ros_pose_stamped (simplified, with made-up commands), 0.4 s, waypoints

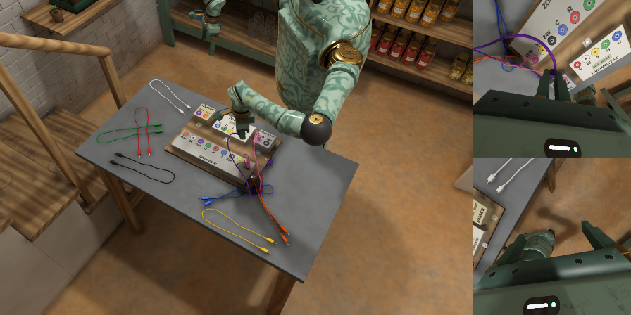R 386 -312 198, 21 -1 -98, -1 -100 1, 110. L 406 217 170, -4 1 -100, -27 -96 0, 11. Base. Camera 706 1003 1195, -19 -55 -81, -94 33 0
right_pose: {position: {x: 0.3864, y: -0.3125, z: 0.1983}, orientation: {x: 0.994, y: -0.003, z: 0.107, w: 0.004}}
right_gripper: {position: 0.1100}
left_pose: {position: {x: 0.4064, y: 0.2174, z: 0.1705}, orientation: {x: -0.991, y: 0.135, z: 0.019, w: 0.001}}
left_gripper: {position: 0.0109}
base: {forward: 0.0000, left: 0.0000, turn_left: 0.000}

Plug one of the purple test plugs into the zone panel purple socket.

right_pose: {position: {x: 0.3864, y: -0.3125, z: 0.1983}, orientation: {x: 0.994, y: -0.003, z: 0.107, w: 0.003}}
left_pose: {position: {x: 0.4757, y: 0.1604, z: 0.1668}, orientation: {x: -0.922, y: 0.358, z: -0.137, w: -0.060}}
left_gripper: {position: 0.0000}
base: {forward: 0.0001, left: 0.0000, turn_left: 0.000}
